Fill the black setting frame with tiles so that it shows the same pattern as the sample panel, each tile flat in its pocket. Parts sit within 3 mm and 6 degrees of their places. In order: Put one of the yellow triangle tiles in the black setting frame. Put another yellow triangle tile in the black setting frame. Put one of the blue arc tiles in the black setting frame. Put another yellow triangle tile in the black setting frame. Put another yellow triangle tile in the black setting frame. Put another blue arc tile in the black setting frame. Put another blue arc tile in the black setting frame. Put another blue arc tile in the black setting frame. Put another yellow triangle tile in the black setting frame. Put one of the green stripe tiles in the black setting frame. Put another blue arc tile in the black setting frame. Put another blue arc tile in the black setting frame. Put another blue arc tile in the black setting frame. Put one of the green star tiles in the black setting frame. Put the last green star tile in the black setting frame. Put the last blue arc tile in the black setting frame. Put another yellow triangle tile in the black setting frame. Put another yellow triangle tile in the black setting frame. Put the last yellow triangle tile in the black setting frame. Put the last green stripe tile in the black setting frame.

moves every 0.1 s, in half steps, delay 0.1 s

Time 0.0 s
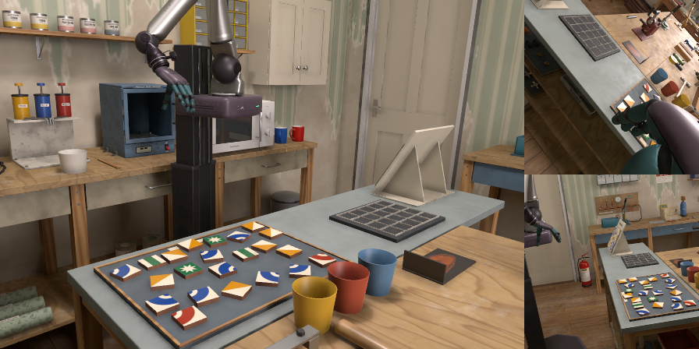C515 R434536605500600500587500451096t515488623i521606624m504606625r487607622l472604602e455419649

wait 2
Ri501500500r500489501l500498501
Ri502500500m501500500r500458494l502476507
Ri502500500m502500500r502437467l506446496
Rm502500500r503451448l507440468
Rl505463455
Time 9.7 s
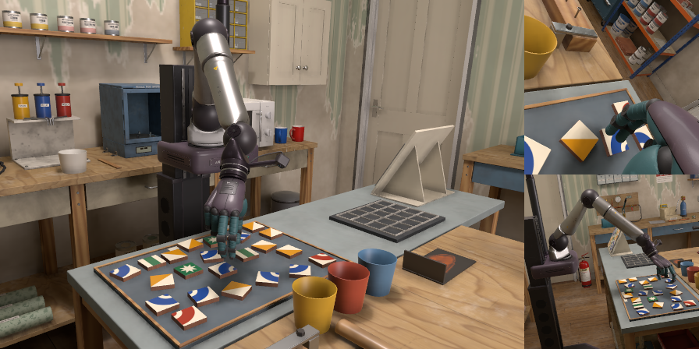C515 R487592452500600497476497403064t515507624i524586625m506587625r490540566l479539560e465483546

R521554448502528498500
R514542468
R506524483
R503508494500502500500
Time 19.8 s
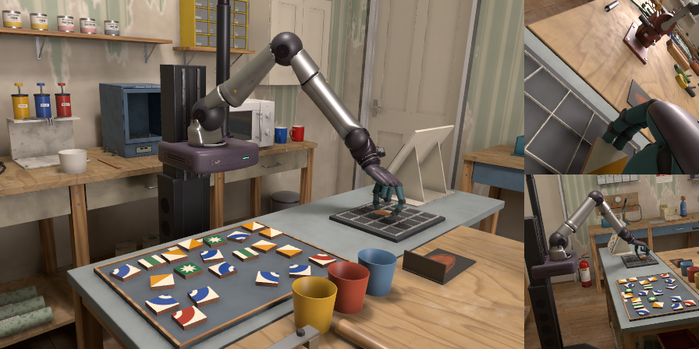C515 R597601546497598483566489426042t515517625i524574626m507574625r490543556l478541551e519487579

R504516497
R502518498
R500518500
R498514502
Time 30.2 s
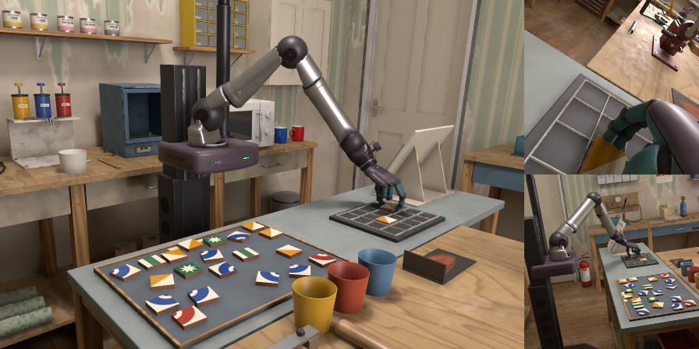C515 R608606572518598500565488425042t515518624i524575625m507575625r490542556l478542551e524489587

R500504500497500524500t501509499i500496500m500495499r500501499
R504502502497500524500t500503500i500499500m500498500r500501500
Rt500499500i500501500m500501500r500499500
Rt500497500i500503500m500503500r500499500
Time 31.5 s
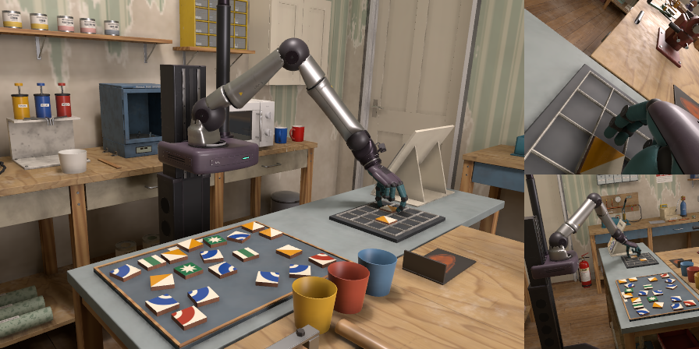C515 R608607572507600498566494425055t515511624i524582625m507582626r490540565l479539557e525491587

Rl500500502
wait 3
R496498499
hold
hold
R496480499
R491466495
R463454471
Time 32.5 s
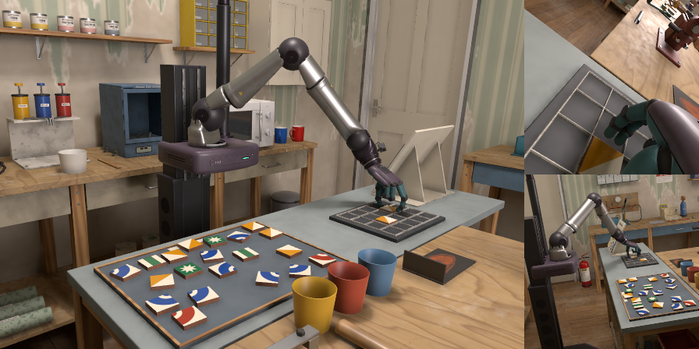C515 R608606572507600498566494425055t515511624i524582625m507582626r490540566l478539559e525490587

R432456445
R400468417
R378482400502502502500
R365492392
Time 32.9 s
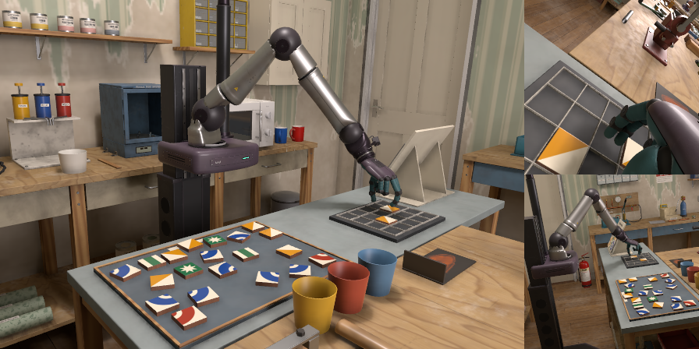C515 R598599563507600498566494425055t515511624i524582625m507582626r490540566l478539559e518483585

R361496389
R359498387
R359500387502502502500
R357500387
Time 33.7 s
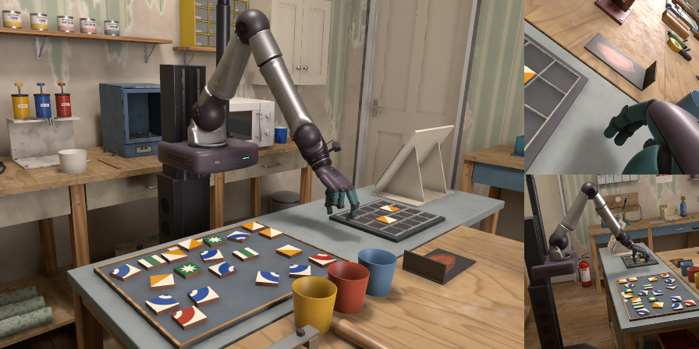C515 R556599527504600499565496424055t515511624i524582625m507582626r490540566l478539559e493474568

R359498387e374508429
R359498387499502504500e371514437
R361498385e372518445
R361498385e379522456
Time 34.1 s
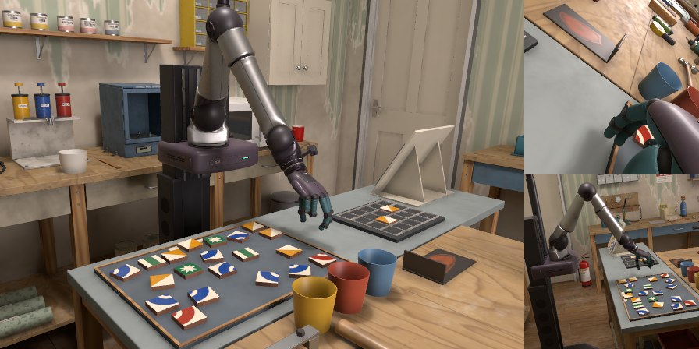C515 R535599509503600499564497423055t515511624i524582625m507582626r490540566l478539559e474474556

R359498385502502502500e393522468
R359498387
R361498387
R361498387500500502500e448522483
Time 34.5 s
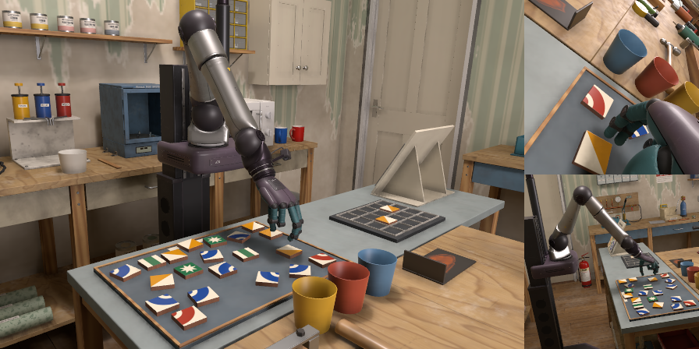C515 R514599491501600500564499423055t515511624i524582625m507582626r490540566l478539559e457477550

R363500388e458526479
R363506390
R372514397500502502500
R397522420
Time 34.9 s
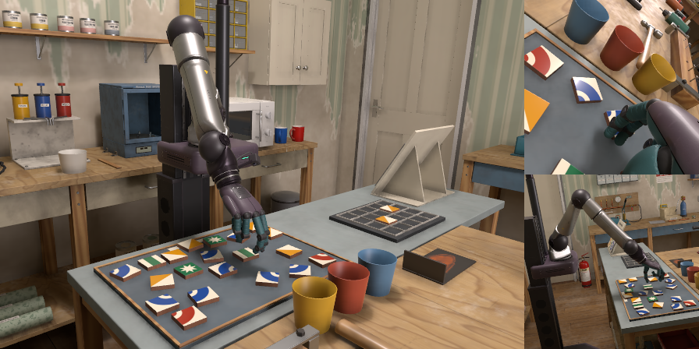C515 R493599473501600500564499423055t515511624i524582625m507582626r490540566l478539559e449481547

R428526446
R461520471
hold
hold
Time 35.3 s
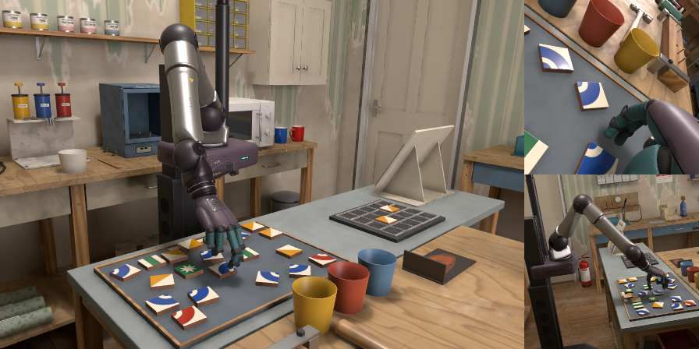C515 R482603464500600500563500423055t515511624i524582625m507582626r490540566l478539559e446487542

R498500502
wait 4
R501498504
R503498504
hold
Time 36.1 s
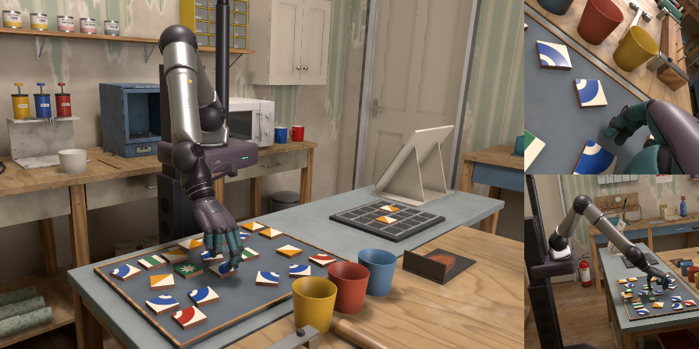C515 R481604464500600500563500422055t515511624i524582625m507582626r490540566l478539559e445488542

hold
hold
hold
R498512502
R496524499498500500500t500502500i500499500m500499500
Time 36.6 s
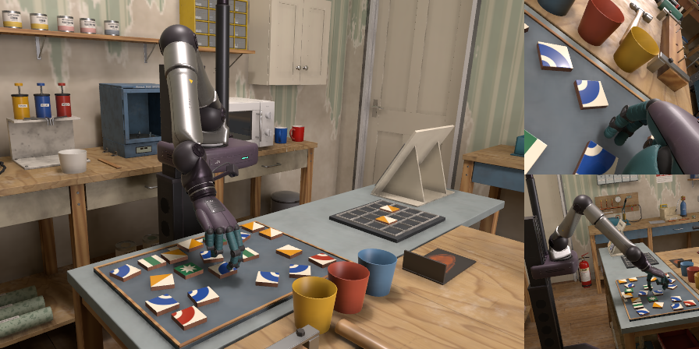C515 R482604464500600500563500422055t515511624i524582625m507582626r490540566l478539559e446488542

R496532499t500506500i499497500m500497499r500500499l501500499
R498530500t500505500i500495500m500495500r500500501l501500500
R500520502t500504500i500495500m500495500r500500501
Rt500504500i500495500m500495500
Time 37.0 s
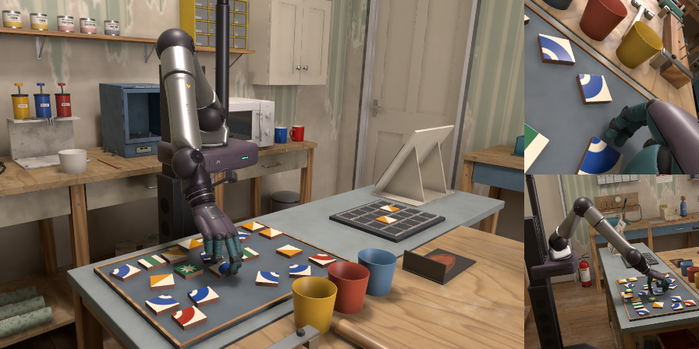C515 R481608463500600499563499422048t515516624i524579625m507579625r490540566l479539559e444491540

Ri500495500m500495500
Rt500502500i500499500m500499500r500500499
Rt500506499i500498499m500498499r500500498l500500499
Rt501511498i499496499m499496498r500500497l500500497
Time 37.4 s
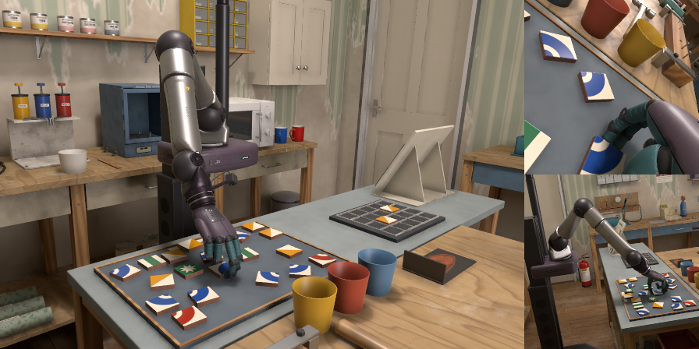C515 R481609463500600499563499422044t515516625i524576626m507576626r490540566l479539559e443492540

Rt501512498r500500497
R500498502i499495499m500495499r500500497l501500497
R502484502r500500497e495492507
R505466507r500500497l501501498
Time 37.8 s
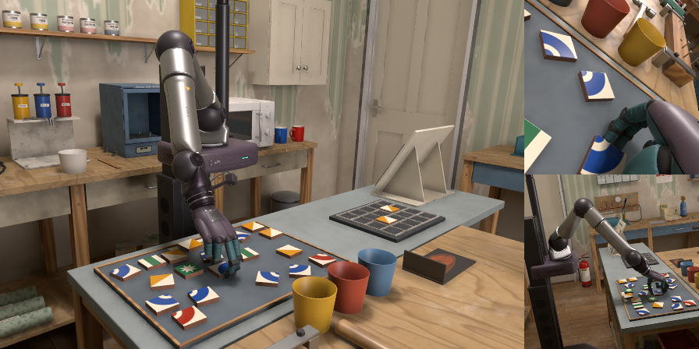C515 R481609464500600499563499422043t515517624i523575625m506575625r490540562l479539556e444492539

R518448520t500512499i500495500m500495499r500500497l500500498
R539440543498500500500
R571450574r500501497l500500498
R600466602496500501500
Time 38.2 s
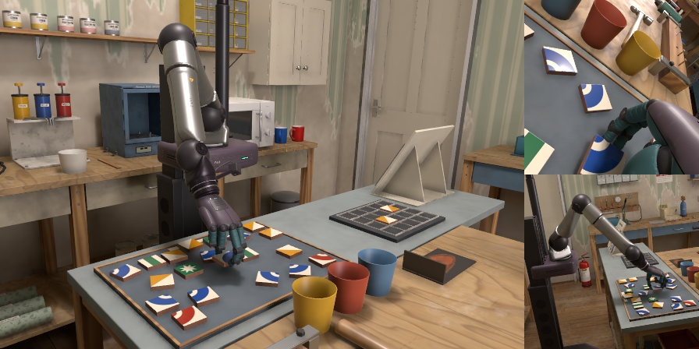C515 R484602467500600499563499422043t515518625i524575625m507575625r490540559l479540554e445487543

R619482622496498501500
R626492633494498501500r499501499l500501499e503474525
R630496638494498501500e506486513
R631498640492498501500e520492505
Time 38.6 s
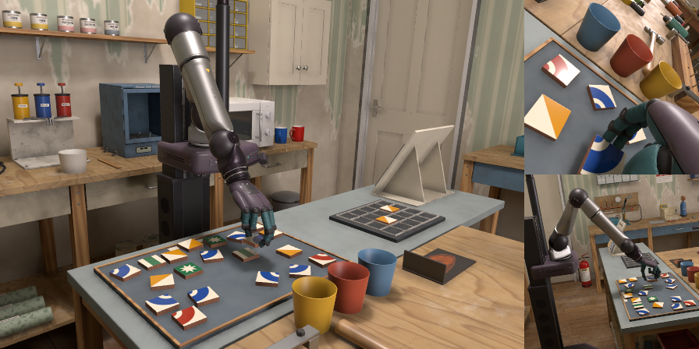C515 R502599485500600496563497423043t515518625i524575625m507575625r490541557l479541552e447480549

R634498638492498503500r500501499l500501499e540496499
R634498638492498503500e561500494
R632498638492498503500e580502492
R632498638492498501500e596506494
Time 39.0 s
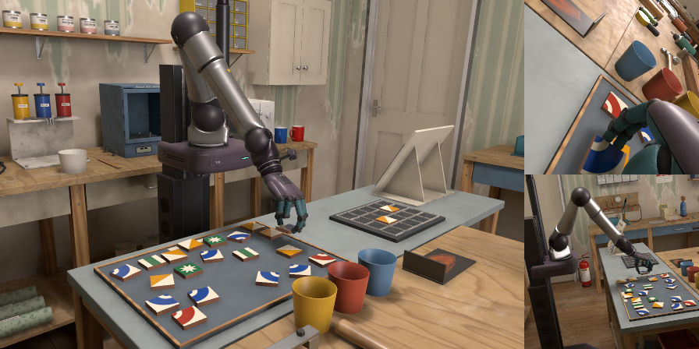C515 R523599506498600492564495423043t515518625i524575625m507575625r490542556l478542551e452479549

R631500640492498501500e607510496
R631500640492498501500
R629500640494498503500
R630500638494498503500
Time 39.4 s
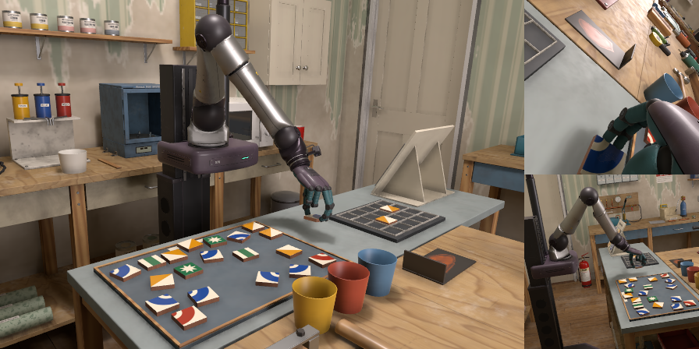C515 R544599527498599487565491424043t515518625i524575625m507575625r490542556l478542551e468480549

R630502636494498503500
R626506633494498501500
R605514612
R576518584
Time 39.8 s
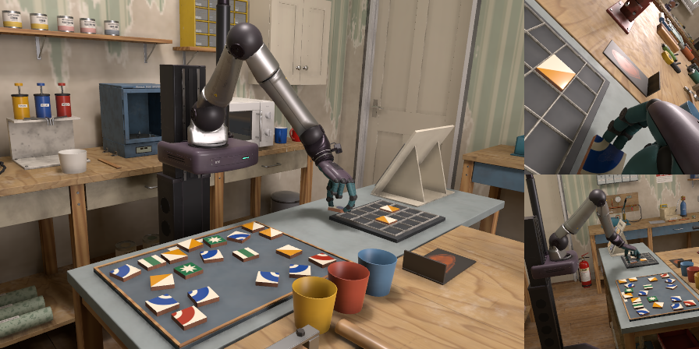C515 R564600548497599484566490425043t515518625i524575625m507575625r490542556l478542551e488484551

R544516550498500500500
hold
hold
hold
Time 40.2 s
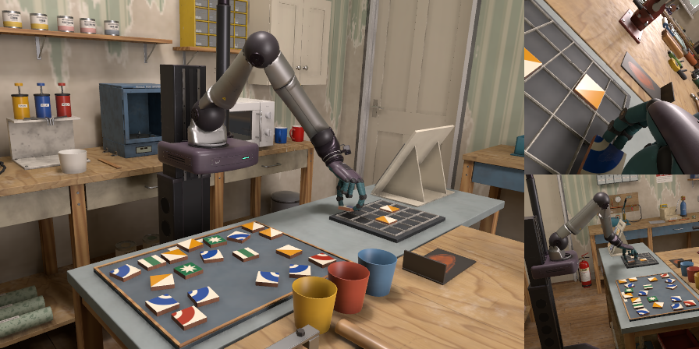C515 R572602557496598483566489425043t515518625i524575625m507575625r490542556l478542551e500489554

hold
hold
hold
R496498499
R494498497
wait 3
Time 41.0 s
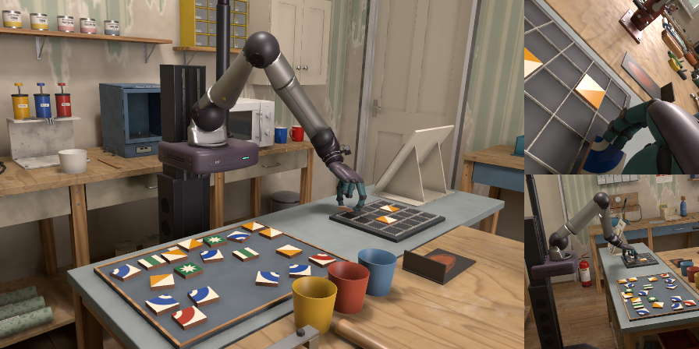C515 R571602557496598483566489425043t515518625i524575625m507575625r490542556l478542551e500489554

hold
R496508499500500498500e501512490
R496516498499500496500
R496520498
R498518500
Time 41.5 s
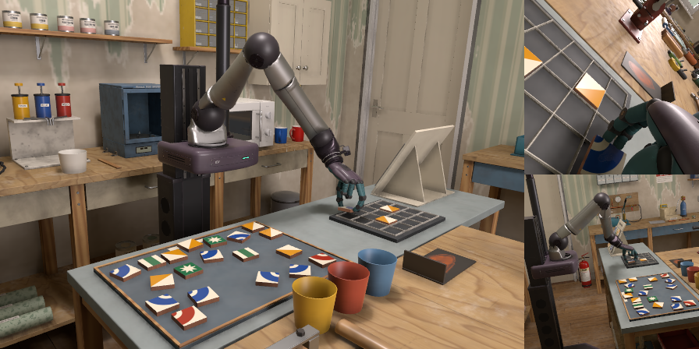C515 R571603556497598483566489425043t515518625i524575625m507575625r490542556l478542551e500490553

R498512504
R497506506502500498500
R498504502513500496500
R496504498523500493500t501509498i500496499m500496499
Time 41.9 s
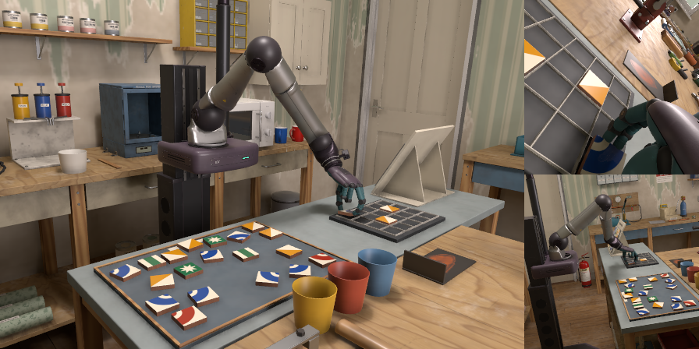C515 R571606556498598482565488425043t515518625i524575625m507575625r490542556l478542551e502493552

R497502496523500495500t500503500i500498500m500499500
Rt500499500i500501500m500501500
R498498500t500497500i500503500m500503500
R498498500502500498500t500495500i500505500m500505500
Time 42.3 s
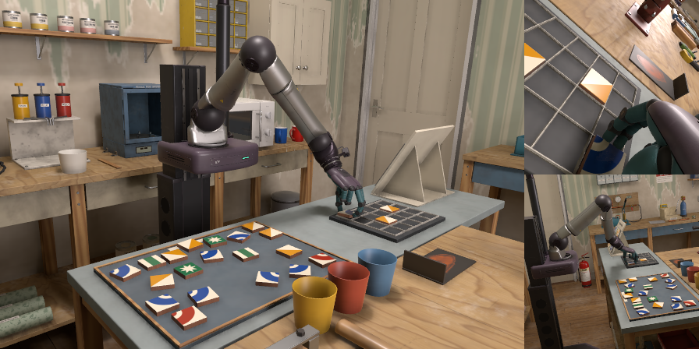C515 R571607556501600492565494424045t515516625i524576626m507576625r490542556l478542551e497493549

Rt500495500i500506500m500506500r500500503l500498504
Rt500497500i500504500m500503500r500499504l500499503
Ri500501500r500498507l501498505
Rl501500503
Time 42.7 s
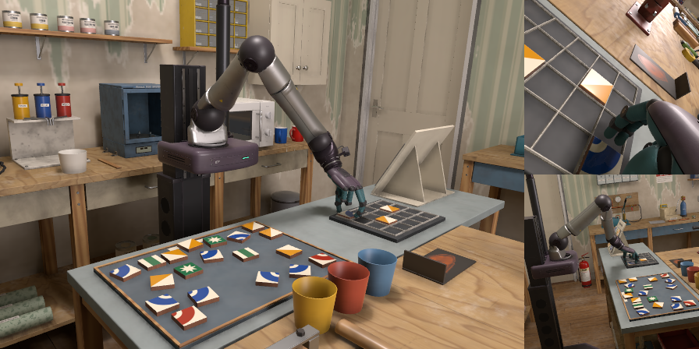C515 R571607556501600493565494424055t515512625i524582625m507582625r490542559l478540554e497492549

Rr500499505l500500503
Rr500500502l500500502
Rr500500502
Rl500500501
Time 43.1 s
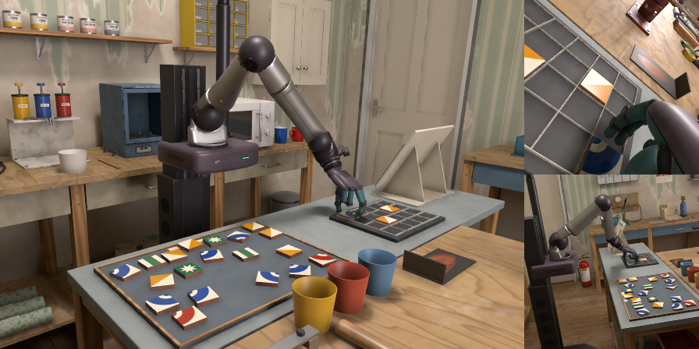C515 R571607556501600493565494424055t515511625i524582625m507582625r490540565l478540558e497492549

Rl500500501
hold
R498496502
R496482499
R493466495l501499501
R470456466
R446456433502498500500
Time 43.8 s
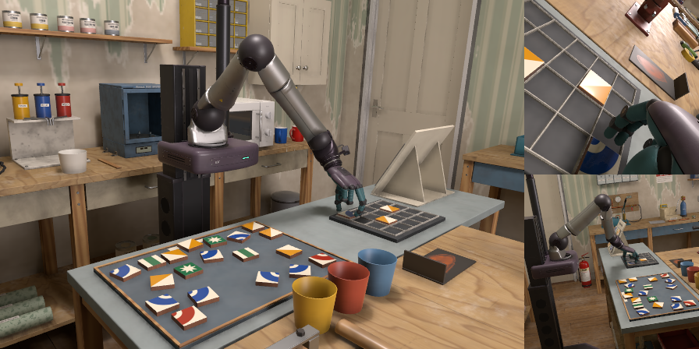C515 R571605556501600493565494424055t515511625i524582625m507582625r490540566l478539559e496491550

R418468397e395458487
R401480374504496501500
R391492363504496501500
R387496359504496501500
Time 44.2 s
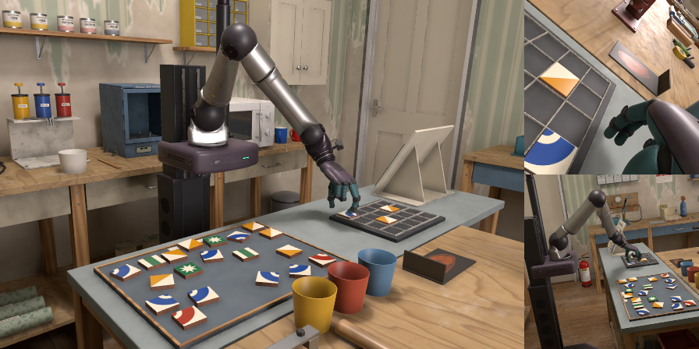C515 R562599543501600494566495425055t515511625i524582625m507582625r490540566l479539560e482484548

R385498358504496501500
R385498356504496501500
R385498356504496501500
R385500356504496501500
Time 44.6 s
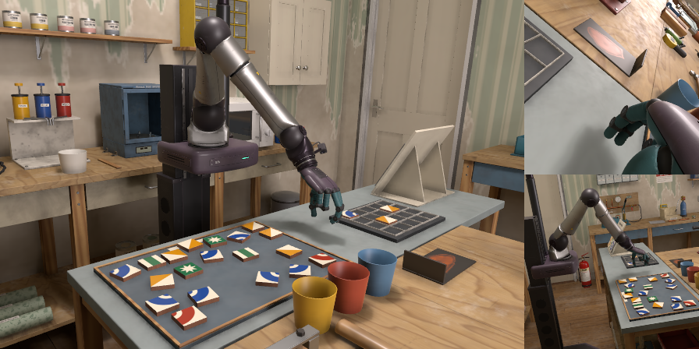C515 R545599521500600497568497427055t515511625i524582625m507582625r490540566l479539560e466481547

R389506361504496501500
R396512370502496500500
R418520397
R443522428
